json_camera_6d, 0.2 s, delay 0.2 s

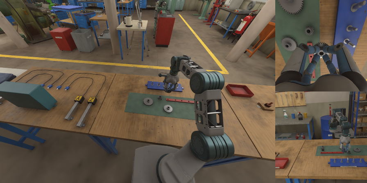R 271 -27 845, 0 68 73, 80 -44 41, 19, tips 0 -18 157, 20 0 156, 0 19 157, -18 0 157. Base. Camera 697, 0 -68 -74
{"arm": {"position": [0.271, -0.027, 0.845], "rotation": [-0.605, -0.579, 0.546, 0.796, -0.443, 0.412], "gripper": 0.019, "thumb": [0.000, -0.018, 0.157], "index": [0.020, 0.000, 0.156], "middle": [0.000, 0.019, 0.157], "ring": [-0.018, 0.000, 0.157]}, "base": [0.000, 0.000, 0.000]}

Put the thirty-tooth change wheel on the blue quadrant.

{"arm": {"position": [0.202, -0.082, 0.896], "rotation": [-0.606, -0.582, 0.542, 0.795, -0.448, 0.409], "gripper": 0.004, "thumb": [0.000, 0.000, 0.146], "index": [-0.004, 0.000, 0.142], "middle": [0.000, -0.009, 0.139], "ring": [0.009, 0.000, 0.140]}, "base": [0.000, 0.000, 0.000]}
